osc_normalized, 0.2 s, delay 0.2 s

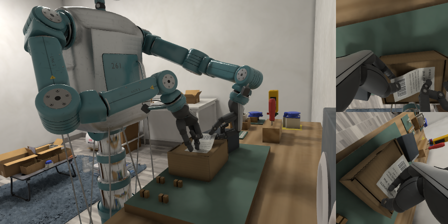R 419 -58 900, 33 -24 -91, 12 97 -21, 12, tips 15 27 125, 15 65 125, 6 43 75. L 452 41 912, -76 -45 -47, -33 -36 87, 0, tips 15 -37 124, 16 -53 125, 7 -45 63. Base. Camera 701 -682 1139, -50 85 -18, 87 49 -8

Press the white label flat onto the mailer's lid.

[0.000, 0.000, 0.000, 0.000, 0.000, 0.000, 0.64, 0.000, 0.000, 0.000, 0.000, 0.000, 0.000, 0.000, 0.000, 0.000, 0.000, 0.000, 0.000, 0.000, 0.000, 0.000, 0.86, 0.000, 0.000, 0.000, 0.001, -0.011, 0.000, 0.000, 0.004, 0.018, 0.000, 0.000, 0.000]
